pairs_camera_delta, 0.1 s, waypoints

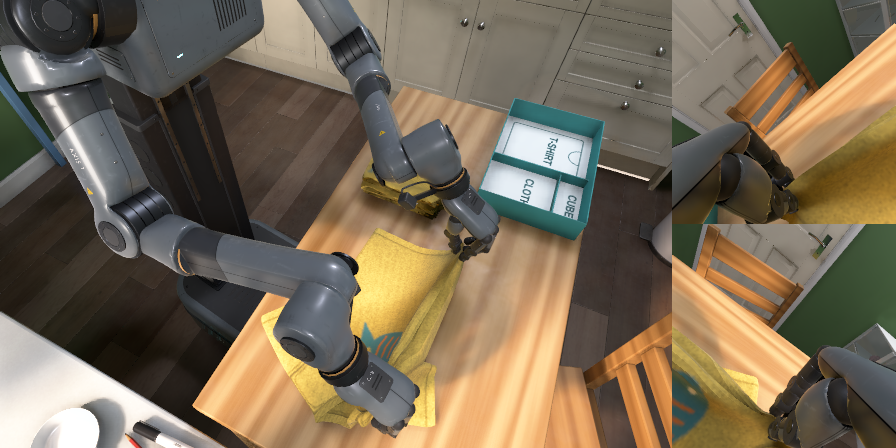R 72 264 617, 1 61 80, 86 39 -32, 1, tips 16 33 125, 24 50 125, 6 51 126, -13 48 121. L 235 50 776, 1 61 79, -85 -41 33, 0, tips 16 -36 124, 24 -52 125, 6 -51 125, -13 -47 121. Base. Camera 1541, -1 -60 -80

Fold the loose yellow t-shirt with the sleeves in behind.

R: position x=-8 y=-23 z=-24 rotation rx=-0.1 ry=+0.4 rz=+0.3 grip=-1 thumb thumb_x=+5 thumb_y=+34 thumb_z=-14 index index_x=-2 index_y=-18 index_z=-8 middle middle_x=+0 middle_y=-12 middle_z=-6 ring ring_x=+0 ring_y=-1 ring_z=+0 | L: position x=-6 y=-23 z=-25 rotation rx=+0.2 ry=+0.0 rz=+0.0 thumb thumb_x=+4 thumb_y=-32 thumb_z=-15 index index_x=-2 index_y=+19 index_z=-9 middle middle_x=+0 middle_y=+9 middle_z=-4 ring ring_x=+0 ring_y=+0 ring_z=+0 | base forward=+1 left=+0 turn_left=+0.0
